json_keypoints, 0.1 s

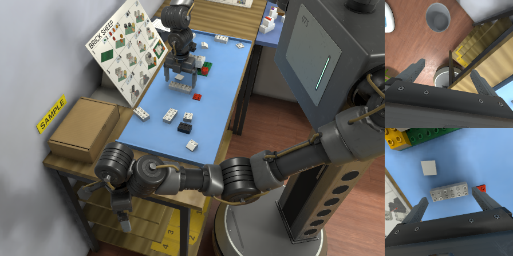R 394 -412 53, 0 0 -100, -86 51 0, 106. L 638 162 112, 0 0 -100, 0 -100 0, 110. Base. Camera 562 614 927, -14 -65 -75, -98 18 3
{"right": {"points": [394.4, -411.8, 173.0, 448.3, -444.3, 52.8, 339.8, -379.7, 53.1]}, "left": {"points": [637.8, 162.2, 232.1, 637.9, 97.2, 112.1, 637.8, 227.2, 112.2]}, "base": [0.0, 0.0, 0.000]}

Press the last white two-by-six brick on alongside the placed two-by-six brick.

{"right": {"points": [394.5, -412.0, 172.9, 448.3, -444.5, 52.8, 339.8, -379.9, 53.1]}, "left": {"points": [638.1, 162.3, 231.8, 638.1, 97.3, 111.7, 638.0, 227.3, 111.8]}}
